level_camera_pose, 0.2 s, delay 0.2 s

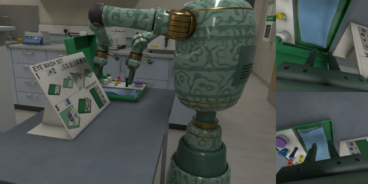R -31 316 1238, -19 98 4, -19 1 -98, 36. L -217 315 1270, -20 98 3, -18 -1 -98, 36. Base. Camera 1249, 1 30 96, 100 -3 0
R492579559481598504481501402036 L446579568480598503482499402036 B500500500

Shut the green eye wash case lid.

R493579561481598504481500402036 L446578568480598503482500402036
